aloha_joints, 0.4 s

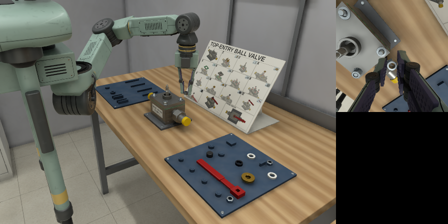R joints -55 112 72 112 62 97 -111, 634 -50 140, 1 -1 -100, 75 -66 1, 16. Torso joints 587. Base. Camera 73 -834 534, 46 76 -46, 85 -52 0
[-0.966, 1.957, 1.248, 1.961, 1.091, 1.692, -1.942, 0.14, 0.587, 0.000, 0.000, 0.000]

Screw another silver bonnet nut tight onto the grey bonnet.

[-1.219, 1.945, 1.236, 1.984, 1.094, 1.702, -2.368, 0.11, 0.588, 0.000, 0.000, 0.000]
